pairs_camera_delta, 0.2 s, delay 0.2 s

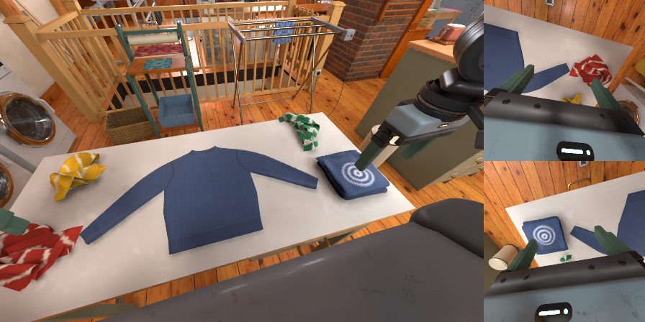R 306 -5 359, 0 64 77, -97 20 -16, 110. L -391 108 239, 0 64 77, -97 20 -17, 110. Base. Head -15 50. Camera 1313, 0 -64 -77

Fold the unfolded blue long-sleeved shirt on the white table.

R: position x=-14 y=+11 z=+46 rotation rx=+0.0 ry=+5.2 rz=+6.3 grip=-42 | L: position x=-7 y=+16 z=+48 rotation rx=+0.2 ry=-5.1 rz=-6.1 grip=-45 | base forward=+0 left=+0 turn_left=+0.0
